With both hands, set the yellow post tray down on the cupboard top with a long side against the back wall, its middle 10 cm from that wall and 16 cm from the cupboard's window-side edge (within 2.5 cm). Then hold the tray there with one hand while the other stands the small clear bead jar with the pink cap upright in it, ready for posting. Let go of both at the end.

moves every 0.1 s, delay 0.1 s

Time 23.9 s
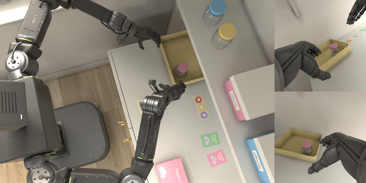C578 R535756313494584554599498515077t512494605i518584606m503584606r489585603l477583588e494735213 L514763359531590469405531493061t512498604i518424605m503424605r489423602l477422591e407720395

hold
hold
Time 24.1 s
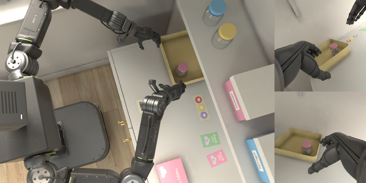C578 R535756313494584554599498515077t512494605i518584606m503584606r489585603l477583588e494735213 L514763359531590469405531493061t512498604i518424605m503424605r489423602l477422591e407720395

hold
hold
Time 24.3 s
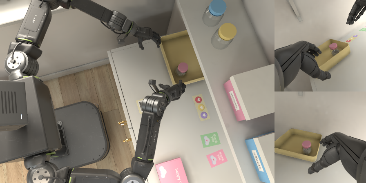C578 R535756313494584554599498515077t512494605i518584606m503584606r489585603l477583588e494735213 L514763359531590469405531493061t512498604i518424605m503424605r489423602l477422591e407720395

hold
hold
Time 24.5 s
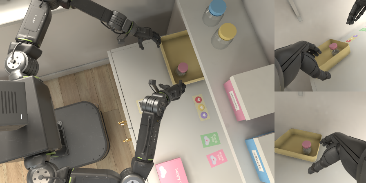C578 R535756313494584554599498515077t512494605i518584606m503584606r489585603l477583588e494735213 L514763359531590469405531493061t512498604i518424605m503424605r489423602l477422591e407720395

done
